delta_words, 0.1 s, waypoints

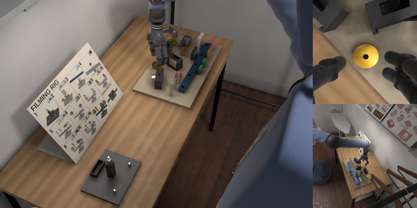R 5 1080 1314, 0 100 0, 39 0 -92, 61, tips 0 -43 176, 15 41 178, -15 41 178. Base. Camera 1156, 0 73 68, 100 0 0

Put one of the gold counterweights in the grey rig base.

R right 1 down 12 away 1 ccw 3 open 1t500499500i500500500m500500500 B500500500
